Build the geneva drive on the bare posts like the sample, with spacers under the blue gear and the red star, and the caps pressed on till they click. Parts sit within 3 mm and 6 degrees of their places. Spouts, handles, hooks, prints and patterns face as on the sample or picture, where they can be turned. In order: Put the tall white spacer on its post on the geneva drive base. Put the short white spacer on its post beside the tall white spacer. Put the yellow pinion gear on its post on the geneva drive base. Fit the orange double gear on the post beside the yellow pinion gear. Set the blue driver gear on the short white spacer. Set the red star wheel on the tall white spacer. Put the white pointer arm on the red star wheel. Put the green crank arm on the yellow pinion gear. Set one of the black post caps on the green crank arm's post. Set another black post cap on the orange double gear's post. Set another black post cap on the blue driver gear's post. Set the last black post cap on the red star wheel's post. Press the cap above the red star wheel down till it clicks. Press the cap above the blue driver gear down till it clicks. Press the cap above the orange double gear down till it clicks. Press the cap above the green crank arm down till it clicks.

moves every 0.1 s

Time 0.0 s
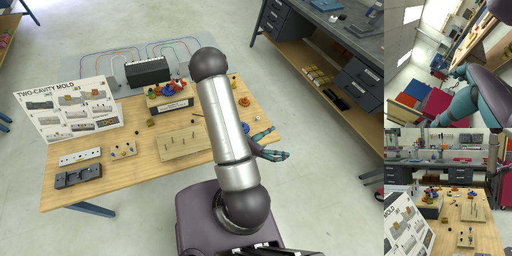C558 R585649328597485518518500402096t515488623i521606624m504606625r487607622l472604602e511575342

R501500499
B501497500
B505488500
B510475500
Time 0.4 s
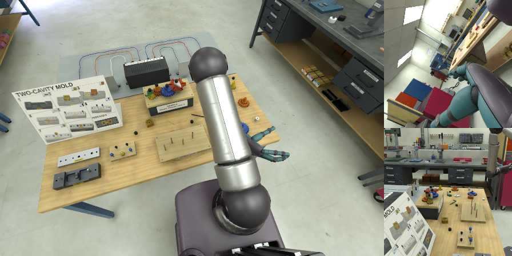C558 R585648329597484518518500402096t515488623i521606624m504606625r487607622l472604602e512575343

B516463500
B520453500
B522447500
B523443500
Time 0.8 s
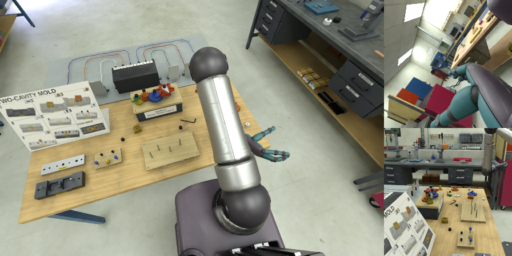C558 R585649329597485518518500402096t515488623i521606624m504606625r487607622l472604602e509575341

B524442500
B524443500
B522447500
B519454500
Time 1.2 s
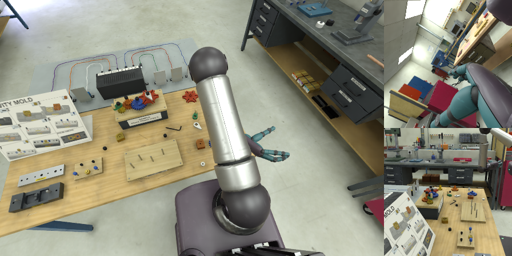C558 R584649328597485518518500402096t515488623i521606624m504606625r487607622l472604602e508575341

B515463500
B511474500
B506486500
hold
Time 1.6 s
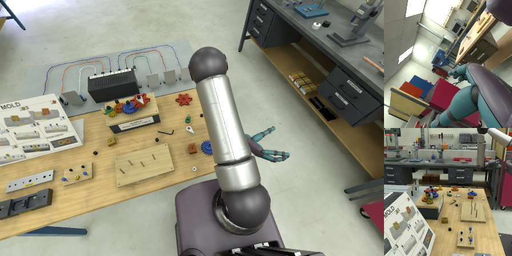C558 R584649328597485518518500402096t515488623i521606624m504606625r487607622l472604602e510575342

hold
hold
hold
hold
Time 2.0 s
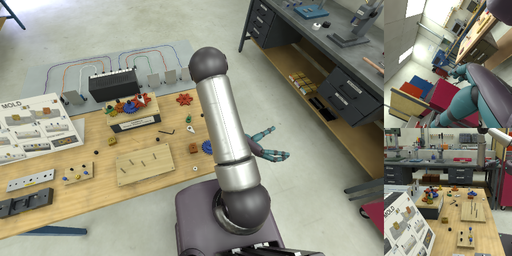C558 R585649328597485518518500402096t515488623i521606624m504606625r487607622l472604602e512575343

hold
hold
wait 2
R501501498501501501500
R500504494502502502500
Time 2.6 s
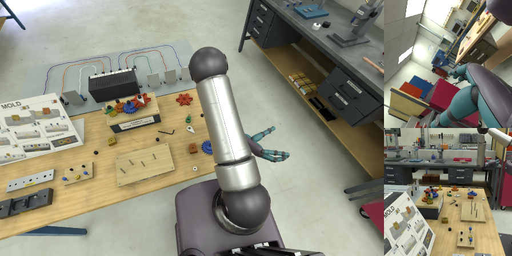C558 R585649328597485517517501402096t515488623i521606624m504606625r487607622l472604602e512575342

R499508488504505503500e510498502
R497513481506508505500e517497503
R495518474509512507500e525495503
R491523469512516508500e530494503
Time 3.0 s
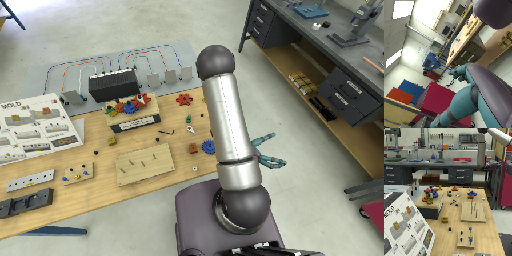C558 R583654321599490506507509401096t515488623i521606624m504606625r487607622l472604602e516574343

R486526464515519509500e536493502
R479528462517523510500e542491500
R471528460519527510500e548489498
R463528461520531510500e552489495
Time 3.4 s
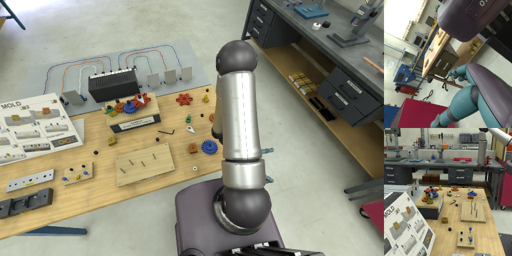C558 R576664308598502479479527406096t515488623i521606624m504606625r487607622l472604602e529571344

R454526464521535509500e556488491
R446522470521539508500e558487486
R438517478521542507500e560486481
R431512487519545507500e561487477
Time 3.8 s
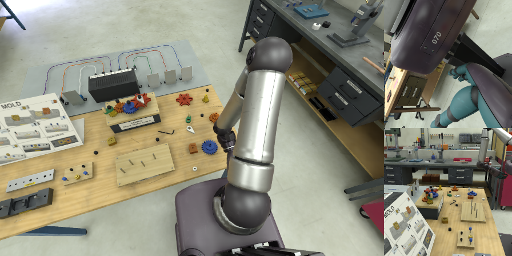C558 R556672297579520442440544433096t515488623i521606624m504606625r487607622l472604602e547567340

R420510496518549510500e561491475
R405510507518552518500e561497474
R394509521520554526500
R392506537522553530500
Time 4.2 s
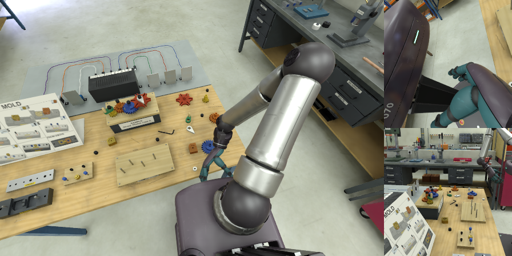C558 R523677299529547417407535488096t515488623i521606624m504606625r487607622l472604602e567566332

R401499552523552528500e554518478
R417492564523550523500e550520478
R436486570521549517500e546520476
R456483572518546512500e545521475
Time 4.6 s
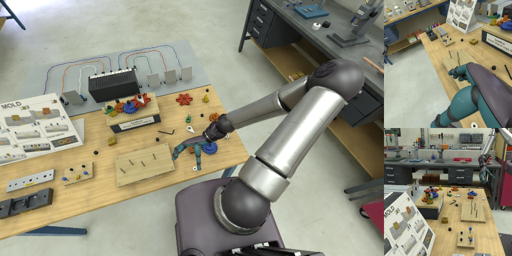C558 R493675320470567432411506546096t515488623i521606624m504606625r487607622l472604602e583571325

R475482569514543507500e542521473
R490483563510540503500e538520473
R501485554506536500500e534519473
R509487544503531498500e530518475
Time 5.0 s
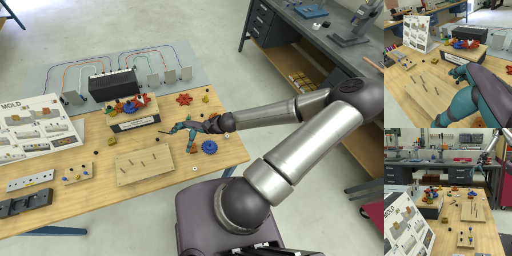C558 R488669342443572460440497580096t515488623i521606624m504606625r487607622l472604602e595577317

R513490534501526497500e526517477
R514492526500521497500
R513494518499516497500
R511495512499512497500
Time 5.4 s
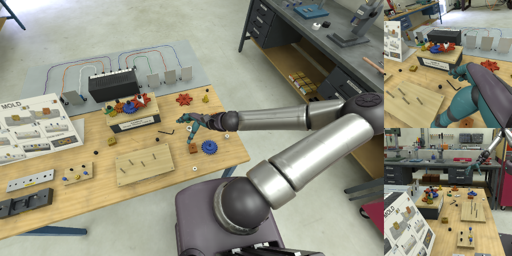C558 R492667352437574474461499592096t515488623i521606624m504606625r487607622l472604602e602581310

R508497507499508498500
hold
R502499501
hold
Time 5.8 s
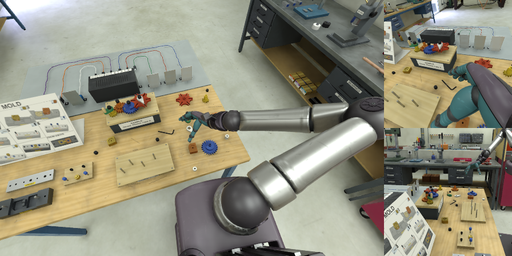C558 R493667353437574477465500594096t515488623i521606624m504606625r487607622l472604602e604583308

hold
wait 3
R499499498
hold
hold
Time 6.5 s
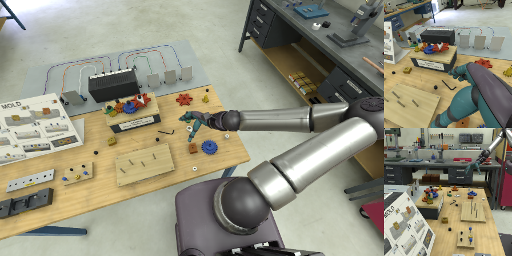C558 R493666353437574477465500594096t515488623i521606624m504606625r487607622l472604602e604582308

hold
R500500499
R500505499e502508499
R500513499e502516499
R500523499e502527500
R500530499e503534501
